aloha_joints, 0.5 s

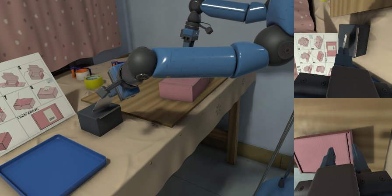R joints -15 26 76 9 -90 4, 609 -38 149, 17 21 -96, 23 -96 -17, 40. L joints 45 8 88 48 -65 -153, 550 471 160, 82 -14 -56, -55 10 -83, 0. Torso joints 770. Base. Camera -15 880 434, 65 -64 -41, -73 -67 -11
[0.781, 0.138, 1.535, 0.834, -1.134, -2.679, 0.00, -0.259, 0.449, 1.334, 0.162, -1.565, 0.063, 0.43, 0.770, 0.000, 0.000, 0.000]

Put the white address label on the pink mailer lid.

[0.729, 0.056, 1.660, 0.800, -1.083, -2.590, 0.00, -0.257, 0.445, 1.341, 0.164, -1.567, 0.061, 0.43, 0.770, 0.000, 0.000, 0.000]
